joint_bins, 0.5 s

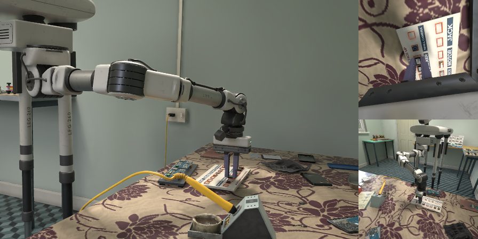R joints 7 93 -100 82 94 -80 -29, 731 326 39, 1 0 -100, -97 -24 -1, 14. Torso joints 429. Base. Camera 1211 -631 332, -58 81 -12, 81 59 4

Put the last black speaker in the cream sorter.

127 125 127 127 126 129 128 0 128 128 128 128
